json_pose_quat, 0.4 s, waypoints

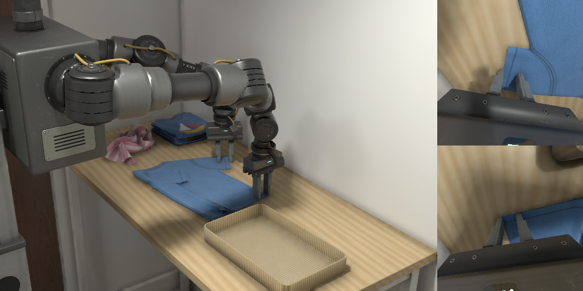R 615 -142 14, 0 0 -100, -100 -8 0, 27. L 661 105 14, 0 0 -100, -87 49 0, 27. Base. Camera -408 -1358 867, 53 74 -41, 81 -58 0
{"right": {"position": [0.615, -0.142, 0.014], "rotation": [0.001, -0.734, 0.679, 0.000], "gripper": 0.027}, "left": {"position": [0.661, 0.105, 0.014], "rotation": [0.000, 0.503, -0.864, 0.001], "gripper": 0.027}, "base": [0.000, 0.000, 0.000]}

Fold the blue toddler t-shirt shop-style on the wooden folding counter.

{"right": {"position": [0.612, -0.142, 0.011], "rotation": [0.001, -0.735, 0.678, 0.000], "gripper": 0.016}, "left": {"position": [0.659, 0.107, 0.011], "gripper": 0.017}}
